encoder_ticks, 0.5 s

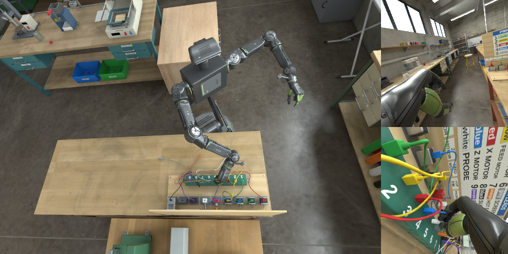R joints 88 18 -118 59 51 -91 70, 606 -320 86, -30 -60 -74, 84 -54 10, 0, tips 13 38 125, 25 53 126, 6 53 126, -10 43 56, -22 42 51. L joints 70 94 -80 108 125 -13 -14, 497 386 232, 43 -45 -78, -88 0 -48, 21, tips 15 -21 124, 15 -72 125, 6 -43 74, -10 -40 66, -21 -39 60. Torso joints 469. Base. Camera 863 -439 1492, -44 12 -89, 52 84 -15
3044,2258,703,2715,2627,1011,2842,0,13,38,125,25,53,126,6,53,126,-10,43,56,-22,42,51,2848,3119,1135,3279,3474,1905,1888,21,15,-21,124,15,-72,125,6,-43,74,-10,-40,66,-21,-39,60,469,0,0,2048

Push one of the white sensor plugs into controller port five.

3015,2247,703,2688,2618,1028,2849,0,16,57,118,22,45,123,5,44,122,-10,43,56,-21,41,51,2846,3116,1138,3278,3462,1904,1899,21,15,-21,124,15,-72,125,6,-43,74,-10,-40,66,-21,-39,60,469,0,0,2048
